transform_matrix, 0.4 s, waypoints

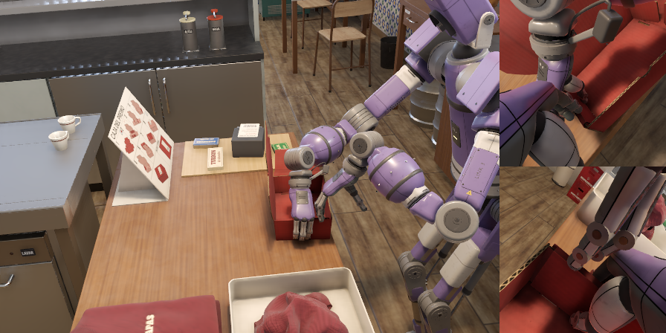R 515 98 842, 7 -2 -100, 6 100 -2, 5, tips 16 38 124, 21 58 125, 4 57 125, -12 57 121. L 409 118 926, -21 15 -97, -94 24 24, 96, tips 15 12 123, 22 -108 123, 4 -106 125, -12 -107 122. Base. Camera 733 1216 1764, -5 -86 -52, -99 10 -6
right matrix: -0.996 0.064 0.066 0.515 0.063 0.998 -0.023 0.098 -0.068 -0.018 -0.998 0.842; gripper: 0.005; thumb: 0.016 0.038 0.124; index: 0.021 0.058 0.125; middle: 0.004 0.057 0.125; ring: -0.012 0.057 0.121
left matrix: -0.268 -0.940 -0.211 0.409 -0.959 0.241 0.148 0.118 -0.088 0.242 -0.966 0.926; gripper: 0.096; thumb: 0.015 0.012 0.123; index: 0.022 -0.108 0.123; middle: 0.004 -0.106 0.125; ring: -0.012 -0.107 0.122
base: 0.000 0.000 0.000

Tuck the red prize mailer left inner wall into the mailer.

right matrix: -0.995 0.066 0.081 0.515 0.064 0.998 -0.028 0.098 -0.083 -0.023 -0.996 0.843; gripper: 0.000; thumb: 0.016 0.047 0.121; index: 0.021 0.056 0.124; middle: 0.004 0.051 0.122; ring: -0.012 0.058 0.121
left matrix: -0.271 -0.936 -0.224 0.409 -0.959 0.241 0.149 0.118 -0.086 0.255 -0.963 0.945; thumb: 0.015 0.011 0.123; index: 0.021 -0.106 0.124
